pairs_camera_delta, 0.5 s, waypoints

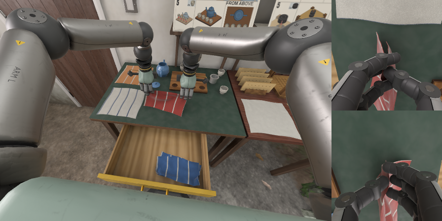R 112 -84 680, 1 62 78, -13 78 -62, 0, tips 0 -6 142, 23 3 143, 0 12 147, -23 4 144. L -97 -111 696, 0 62 79, 17 -78 61, 0, tips 0 5 139, 23 10 141, 0 -13 145, -23 9 142. Base. Camera 1374, 0 -62 -78

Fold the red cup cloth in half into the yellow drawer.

R: position x=-23 y=+8 z=-37 rotation rx=-0.1 ry=-0.4 rz=-0.3 grip=-1 thumb thumb_x=+0 thumb_y=+8 thumb_z=-4 index index_x=+0 index_y=+0 index_z=+0 middle middle_x=+0 middle_y=-10 middle_z=-3 ring ring_x=+0 ring_y=-1 ring_z=-1 | L: position x=-23 y=+10 z=-39 rotation rx=-0.1 ry=-0.3 rz=-0.2 grip=-1 thumb thumb_x=+0 thumb_y=-4 thumb_z=-2 index index_x=+0 index_y=+0 index_z=+0 middle middle_x=+0 middle_y=+5 middle_z=-2 ring ring_x=+0 ring_y=+1 ring_z=-1 | base forward=+0 left=+0 turn_left=+0.0
